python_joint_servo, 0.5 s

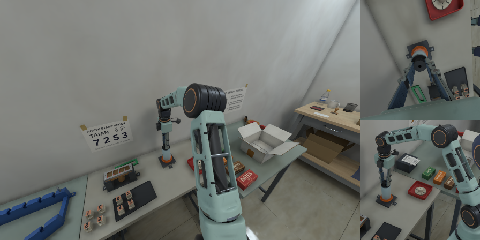R joints 17 38 23 81 -14 63 -88, 599 -14 1010, 1 2 -100, -100 -10 -1, 32. Torso joints 380. Base. Camera 5 104 1541, 81 -30 -50, -34 -94 0
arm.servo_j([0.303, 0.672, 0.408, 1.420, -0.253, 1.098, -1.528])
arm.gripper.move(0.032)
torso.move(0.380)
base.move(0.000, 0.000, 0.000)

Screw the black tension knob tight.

arm.servo_j([0.152, 0.657, 0.174, 1.401, -0.097, 1.103, -0.605])
arm.gripper.move(0.000)
